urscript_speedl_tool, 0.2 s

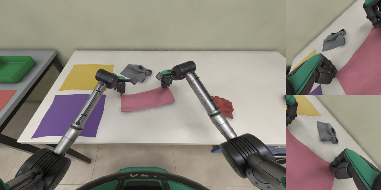R 123 508 458, 1 100 -4, -31 4 95, 0, tips 15 45 123, 22 49 125, 3 50 126, -13 47 121, -27 49 110. L -114 514 419, 0 100 -5, -7 -5 -100, 0, tips 12 -47 121, 20 -54 125, 4 -57 125, -13 -59 122, -28 -60 110. Base. Head 0 49. Camera 1359, 0 79 61, 100 0 0

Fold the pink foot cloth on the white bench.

speedl(in_tool([0.001, -0.013, -0.036, 0.00, 0.00, 0.00]), a=5) # right
rq_move(255) # right
set_thumb([0.000, 0.000, 0.000]) # right
set_index([0.000, 0.000, 0.000]) # right
set_middle([0.000, 0.000, 0.000]) # right
set_ring([0.000, 0.000, 0.000]) # right
set_little([0.000, 0.000, 0.000]) # right
speedl(in_tool([0.005, -0.008, -0.002, -0.07, -0.04, 0.00]), a=5) # left
rq_move(185) # left
set_thumb([-0.001, 0.036, -0.002]) # left
set_index([0.004, -0.019, 0.001]) # left
set_middle([0.000, -0.017, -0.002]) # left
set_ring([0.000, -0.023, 0.000]) # left
set_little([0.009, -0.023, 0.000]) # left
set_base([0.000, 0.000, 0.00])
set_head([0.00, 0.00])
